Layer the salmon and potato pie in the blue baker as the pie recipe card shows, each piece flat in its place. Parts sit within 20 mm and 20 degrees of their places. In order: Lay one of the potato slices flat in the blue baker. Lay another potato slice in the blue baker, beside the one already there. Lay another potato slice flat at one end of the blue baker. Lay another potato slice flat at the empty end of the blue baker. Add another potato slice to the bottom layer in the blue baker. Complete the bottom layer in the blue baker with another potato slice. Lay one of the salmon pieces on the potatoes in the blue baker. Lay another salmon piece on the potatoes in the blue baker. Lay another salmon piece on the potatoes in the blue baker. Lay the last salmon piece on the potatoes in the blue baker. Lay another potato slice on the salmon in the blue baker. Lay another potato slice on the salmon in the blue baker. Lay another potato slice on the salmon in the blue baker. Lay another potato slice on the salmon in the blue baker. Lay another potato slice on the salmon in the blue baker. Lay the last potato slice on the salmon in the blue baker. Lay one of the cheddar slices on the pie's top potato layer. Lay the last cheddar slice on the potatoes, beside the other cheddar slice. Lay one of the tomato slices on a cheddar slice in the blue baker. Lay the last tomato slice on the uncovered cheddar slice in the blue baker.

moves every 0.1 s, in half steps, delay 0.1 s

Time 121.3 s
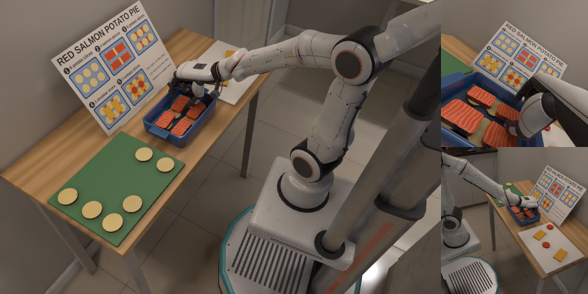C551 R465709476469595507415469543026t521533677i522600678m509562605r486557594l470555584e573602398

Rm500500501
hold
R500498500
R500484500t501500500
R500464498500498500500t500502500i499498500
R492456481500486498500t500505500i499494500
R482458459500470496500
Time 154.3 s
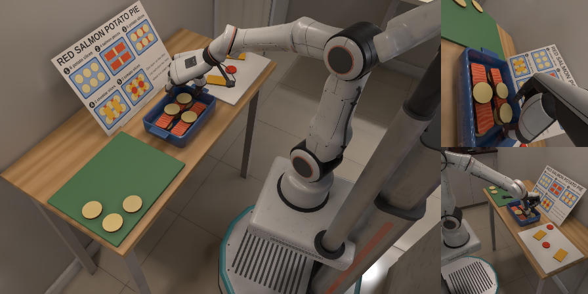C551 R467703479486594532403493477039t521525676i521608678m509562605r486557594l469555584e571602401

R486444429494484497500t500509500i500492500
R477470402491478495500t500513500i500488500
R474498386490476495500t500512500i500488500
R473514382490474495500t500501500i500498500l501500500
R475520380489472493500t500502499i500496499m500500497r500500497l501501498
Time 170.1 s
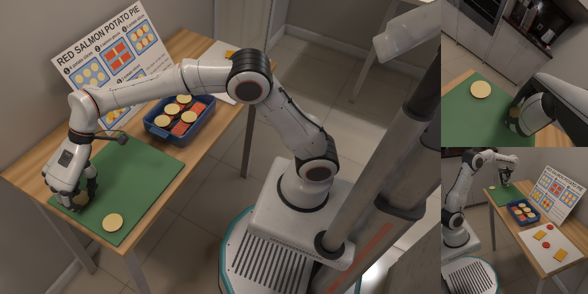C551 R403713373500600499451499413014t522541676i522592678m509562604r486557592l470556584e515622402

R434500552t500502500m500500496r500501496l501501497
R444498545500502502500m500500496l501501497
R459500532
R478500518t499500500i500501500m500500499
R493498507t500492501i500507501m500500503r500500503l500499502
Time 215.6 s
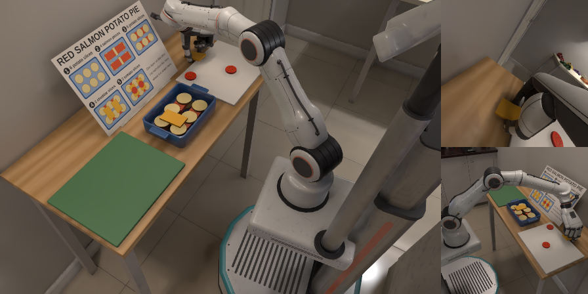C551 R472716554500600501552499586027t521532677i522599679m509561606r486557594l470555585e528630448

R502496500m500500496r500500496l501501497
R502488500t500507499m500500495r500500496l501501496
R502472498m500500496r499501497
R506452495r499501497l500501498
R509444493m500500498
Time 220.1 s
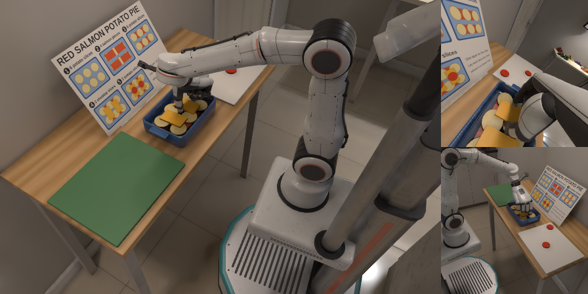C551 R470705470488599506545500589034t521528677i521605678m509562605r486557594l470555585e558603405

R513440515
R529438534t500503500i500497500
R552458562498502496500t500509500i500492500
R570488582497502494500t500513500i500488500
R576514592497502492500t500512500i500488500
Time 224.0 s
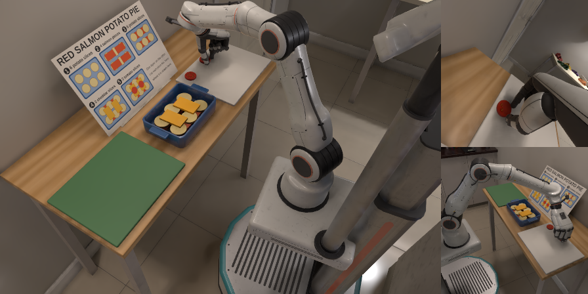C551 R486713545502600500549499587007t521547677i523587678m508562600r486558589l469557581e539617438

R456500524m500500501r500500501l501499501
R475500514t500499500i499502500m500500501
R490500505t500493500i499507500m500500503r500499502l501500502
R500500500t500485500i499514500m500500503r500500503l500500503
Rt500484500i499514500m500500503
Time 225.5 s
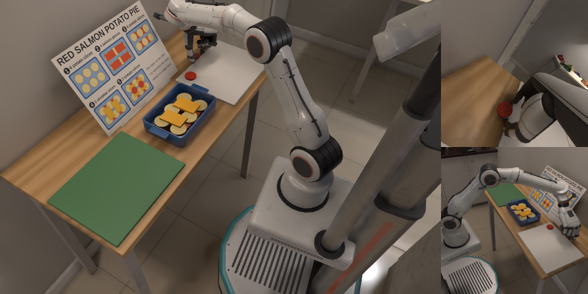C551 R475713551501600501549499587034t521527676i521603678m509562605r486557593l470556584e531625445

R489500507
R488500505
R492500503
hold
hold
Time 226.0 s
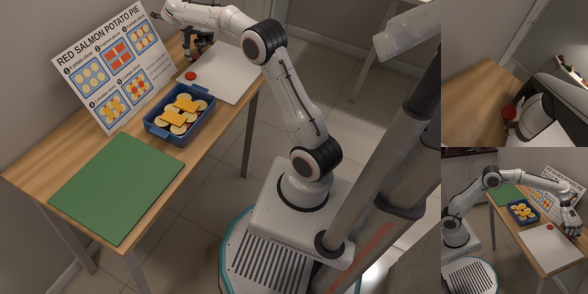C551 R472713553501600501549499587032t521529677i521603678m509562605r486557593l470556584e529628447

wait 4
R502496498
hold
hold
hold
R496506498
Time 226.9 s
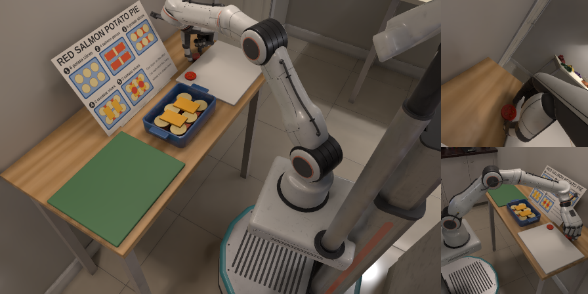C551 R472713553501600501549499587032t521529677i521603678m509562605r486557593l470556584e529628447

R494512499
R496512498
R500504498
hold
hold
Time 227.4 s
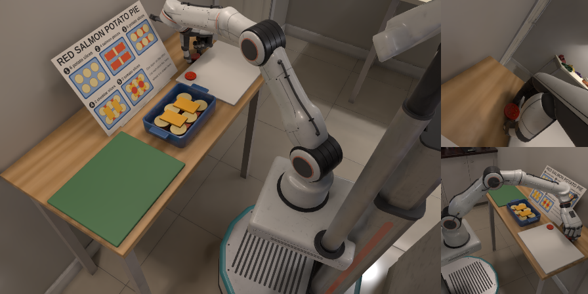C551 R471716553501600501549499587032t521529677i521603678m509562605r486557593l470556584e528629447

hold
Rt500505500i500496500
Rt500510500i500490500
Rt500502500i500498500m500500499r500500499l501500499
Rt500501500i500499500m500500501r500500501l501500500
Rt500505500i500495500
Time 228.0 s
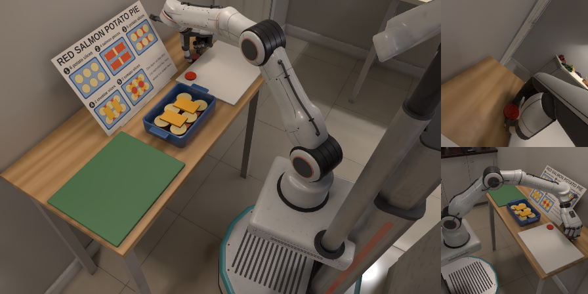C551 R471716553501600501549499587026t521533677i521600678m509562605r486557593l470556584e528629447

Rt500505500i500495500m500500501l500500501
Rt500505500i500494500
Rt500505499i500495499m500500499r500500499
R502494498m500500497r499500497l500500497
R502486498i500495499m500500496r499500496
R502470498m500500496r500500496l500500496
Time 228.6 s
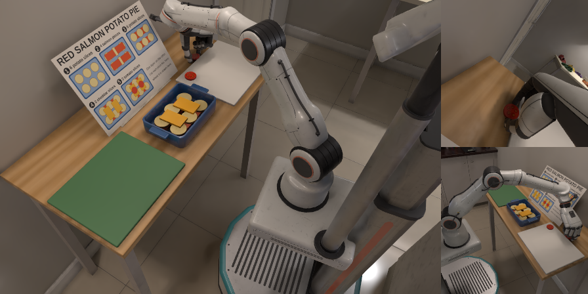C551 R471716553501600501549499587023t521535677i521598679m509562604r486557593l470556584e528629447

R506454495m500500497r500501497
R511446493m500500498l501501498
R517450490
R515464491m500500499
R509484493
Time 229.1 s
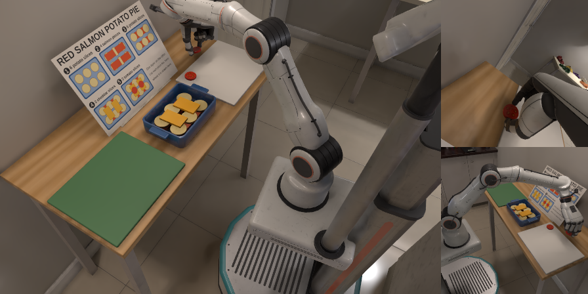C551 R473705552501600501549499587023t521536677i521598678m509562600r486558589l470557580e531625445

hold
hold
hold
R499488488
R497480470
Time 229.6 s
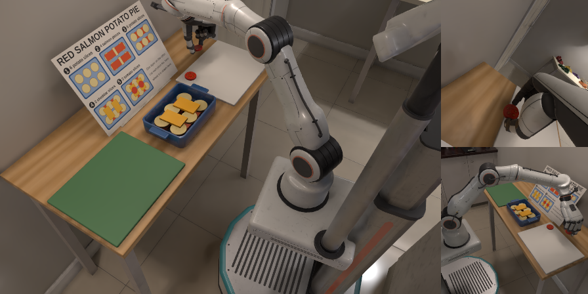C551 R474703551501600501549499587023t521536677i521598678m509562599r486558589l470557580e532624444

R494478438502500504500
R490482411503500506500
R488486389503500506500
R485490379503500506500
R485492375503500506500
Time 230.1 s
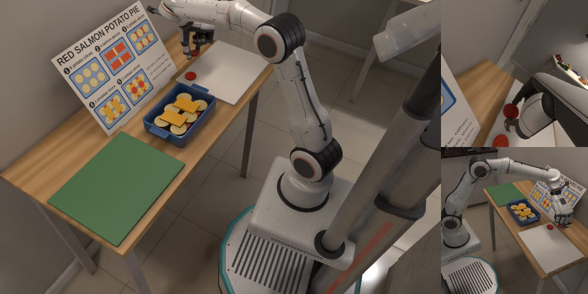C551 R472699533497600503549499587023t521536677i521598678m509562599r486558589l470557580e537615432

R485492373501498506500
R487492373501498506500
R487494375501500506500
R485494379501500506500
R485494375499498506500
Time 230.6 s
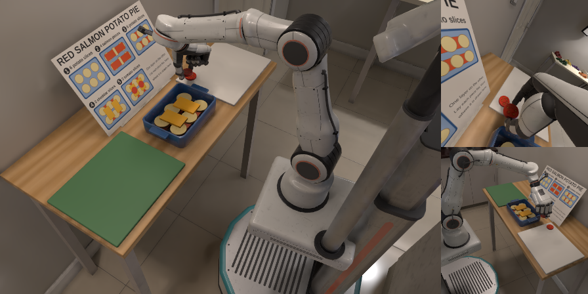C551 R468697500491599507548498587023t521536677i521598678m509562599r486558589l470557580e548606414

R485494377499498506500
R487494377499500506500
R485498383499500506500
R486504391498498504500
R490514415498498504500
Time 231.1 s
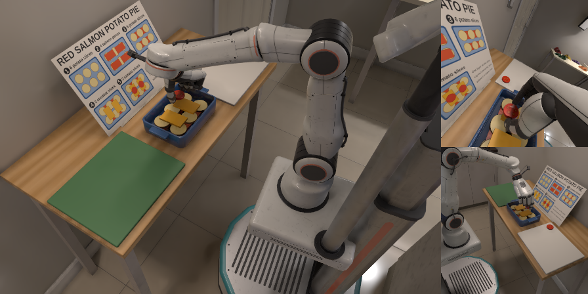C551 R463696467484598510548499588023t521536677i521598678m509562599r486558589l470557580e557603404

R493522442
R497530470
R499532490
R500522500t500502499i500498499m500500501r500500501l500499501
Rt500497500i500502500m500500503r500500503l500500502
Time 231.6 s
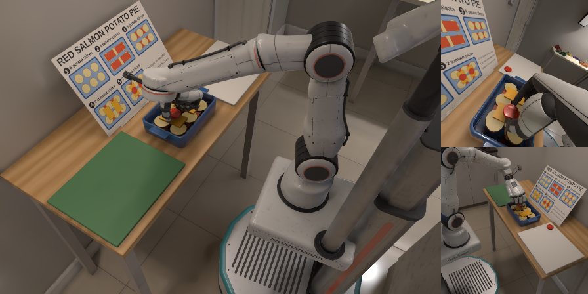C551 R461702453482598510548500588023t521536677i521598678m509562599r486558589l470557580e556603402

R502498500500500502500t500494500i500505500r500498504l500500502
Ri500505500m499500503r500500503l500500502
Rt500496500m499500503r500500503l500500502
Rr500500502
Rm500500502l501499502
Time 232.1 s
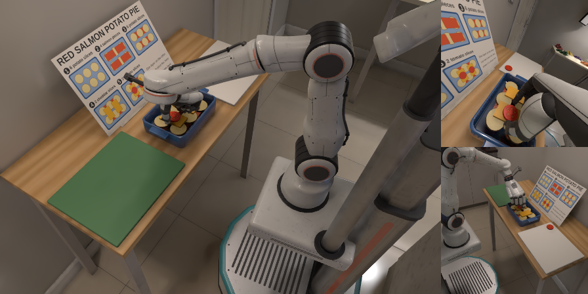C551 R461703453482598510548500588032t521530677i521603678m509562604r486557593l469556583e556603402

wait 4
R502500502
hold
hold
R500498502
hold
R502496500
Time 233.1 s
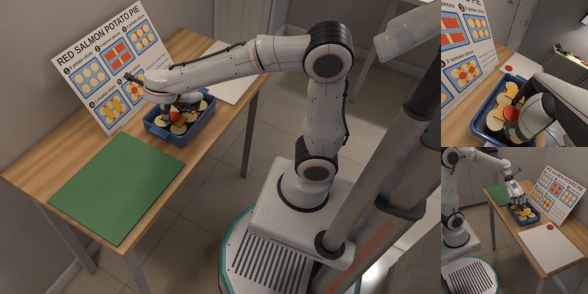C551 R461704453482598510547500588032t521529677i521604678m509562605r486557594l470555585e556603402

R502482500
R503466506500496500500t500504500i500496500
R506464526500486500500t500509500i500490500
R512474549500472500500t500513500i500487500
R517486577500456500500t500512500i500488500
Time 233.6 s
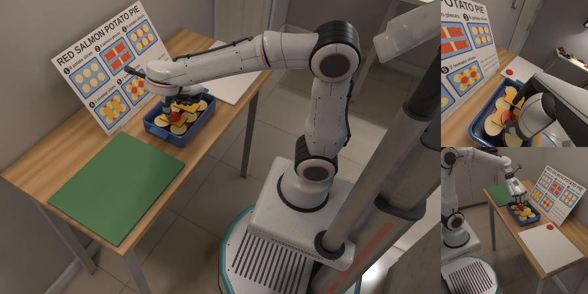C551 R462697457481598508541500591024t521535677i521598678m509562605r486557594l470555585e560602402

R519496595500444500500t500503499i500496499m500500499r500500498l500500499
R521502603500440502500t501500500i500497500m500500501r500500499l501500500
R521502603502440502500t500499500i500498500l501500500
R520502585502450504500t500502500i500496500m500500498r500501498l500500499
R516500569504460504500t500502500i500499500m500501500r500500501l500500501
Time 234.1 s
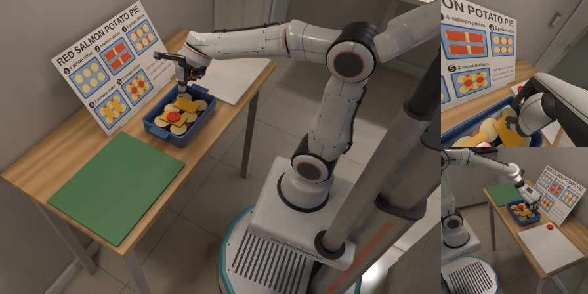C551 R466698481481598496489501599013t521541677i522589678m509562606r486557593l470555584e570602401

R513500559504466504500i500498499r500500501l500500501
R511500555502470502500t500502500i500501500m500500501
R511500555502472502500
R511502551502472502500
R510502549502474504500
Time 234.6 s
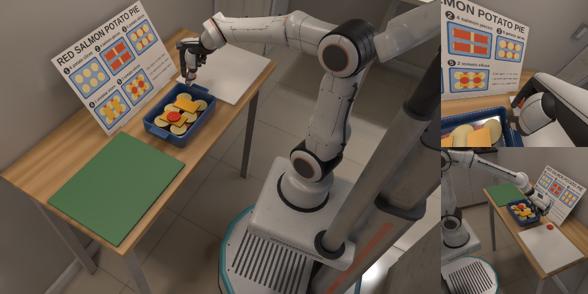C551 R469698496482598491459501591009t521544677i522588678m509562605r486557594l470555585e567602404

R510502549502474502500
R511502551502472502500
R511502553500470502500
R509504551500470502500
R509506553500470502500
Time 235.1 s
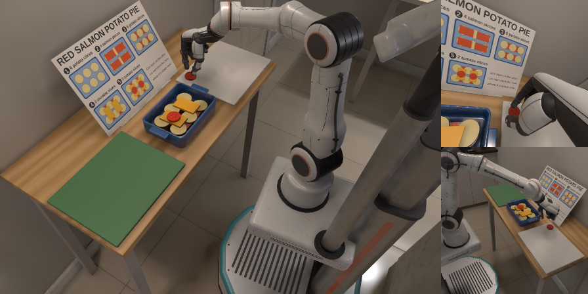C551 R471699510485598487435500576009t521544677i522588678m509562605r486557594l470555585e562603414

R512512561500464502500
R513520573500458502500
R510532561498464502500
R507540534498480502500
R503532512500492502500
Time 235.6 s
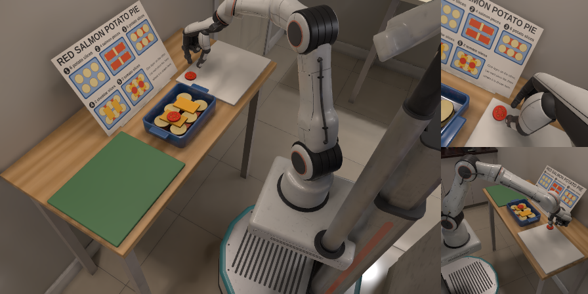C551 R474705526489598482414500551009t521544677i522588678m509562605r486557594l470555585e555610435

hold
hold
hold
hold
R502498498
hold
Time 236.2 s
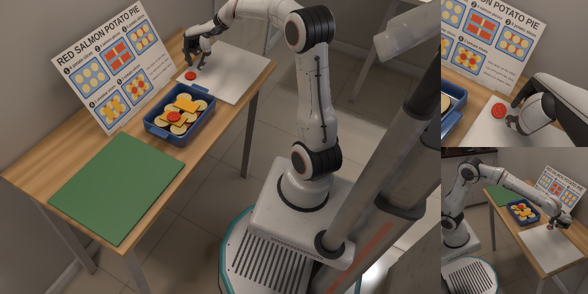C551 R474708527489598483413499549009t521544677i522588678m509562605r486557594l470555585e554612438

R502498496
hold
hold
R500500498
R500512496
R499524490
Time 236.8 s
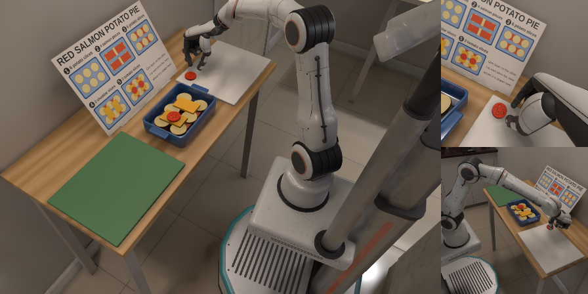C551 R474708527489598483413499549009t521544677i522588678m509562605r486557594l470555585e554612438

R490524477
R479514464
R467504449
R460500439
R465500447
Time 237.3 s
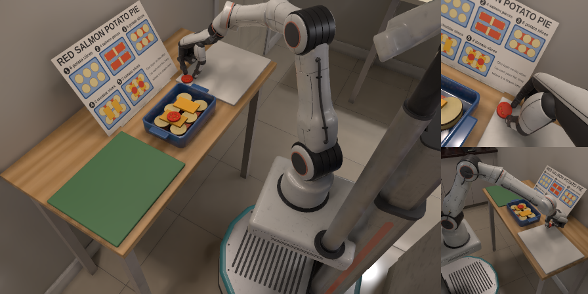C551 R468712518489598483413499550009t521544677i522588678m509562605r486557594l470555585e553611435

R474500460t500497500i499504500
R488500481t500490500i499511500
Rt500483500i499518500
Rt500487500i499513500
Rt500494500i500506500
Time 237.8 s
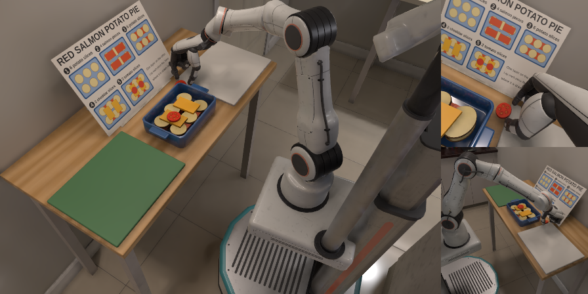C551 R464713511489598483413499549028t521532677i521602678m509562605r486557594l470555585e552609431

hold
R500498498i500499500
R500498496
R499498492
R497498490
R495498488
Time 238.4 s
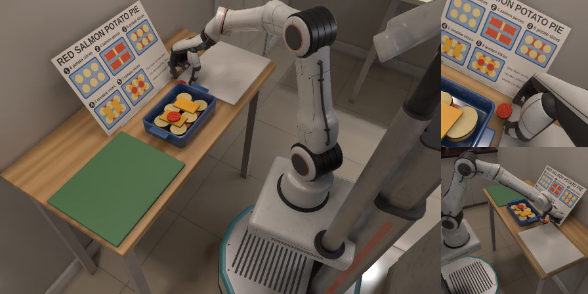C551 R463713510489598483413499549032t521529677i521604678m509562605r486557594l470555585e553609430

R495498486
R495498486
R493500487
R493500487
hold
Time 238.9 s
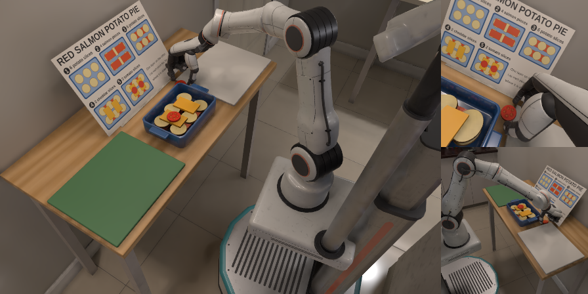C551 R461713507489598482413499550032t521529677i521604678m509562605r486557594l470555585e552608429

hold
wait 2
R502500498
R504502496
R505504491
R503506494
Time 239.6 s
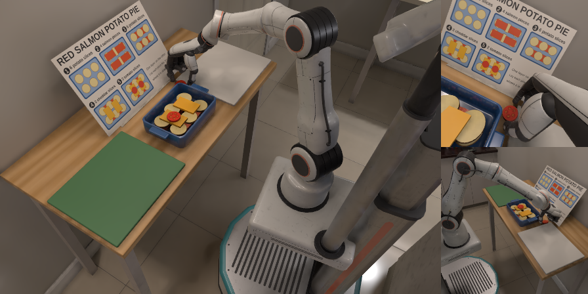C551 R461713506489598482413499549032t521529677i521604678m509562605r486557594l470555585e553608428

R502508496
R502508498
R502508498
R502506500
R502508500
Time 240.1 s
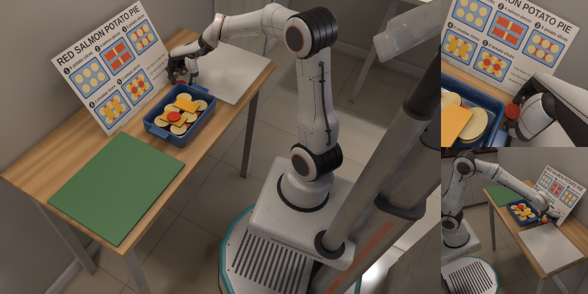C551 R462716505489598483413499549032t521529677i521604678m509562605r486557594l470555585e552608429

R502498498
hold
R500498498
hold
hold
hold
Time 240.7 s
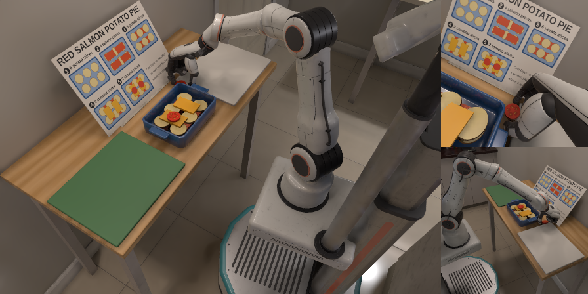C551 R462716505489598482413499549032t521529677i521604678m509562605r486557594l470555585e552608429

Rt500504500i500496500
Rt500509500i500495500
Rt500505500i500494500
Rt500504500i500494500
Rt500505500i500494500
Ri500493500
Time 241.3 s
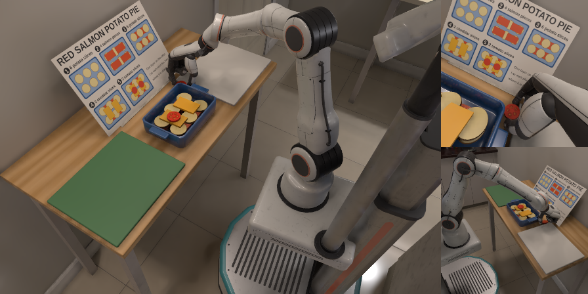C551 R462716505489598482413499549025t521534677i521599679m509562605r486557594l470555585e552608429

Rt500503499i500495499l500500499
Rt500505499i500493499m500500498r500500497l500500497
R500498500t500506499i501493499m500500496r500500496
R500488500t500506499l501501497
R502476500i501494499m500500497r500501497l501501498
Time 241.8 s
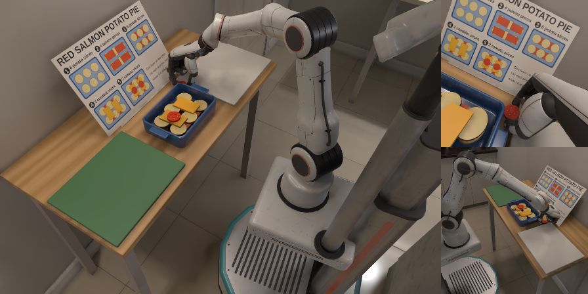C551 R462716505489598482413499549023t521535677i521597679m509562602r486557591l469555582e552608429

R504458504
R507448507m500500498l500500499
R509448513l500500499
R509458515
R507478509
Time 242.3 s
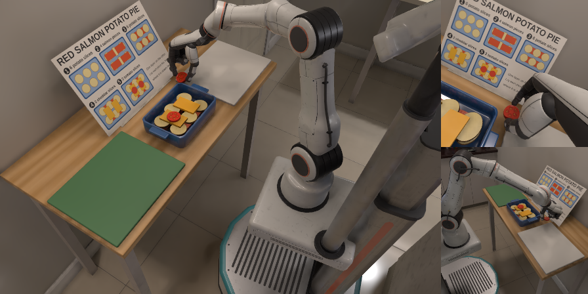C551 R463704508489598483413499550022t521536677i522596679m509562599r486558589l470556580e555607426

R502494502
hold
hold
R502480496
R503460488
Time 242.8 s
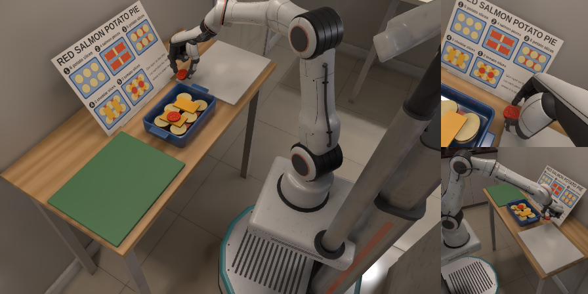C551 R463703508489598482413499549022t521536677i522596679m509562599r486558589l470556580e555607426

R508456459498500502500
R513468426496498502500
R517490400496498502500
R518508386494496501500
R520518386494496501500
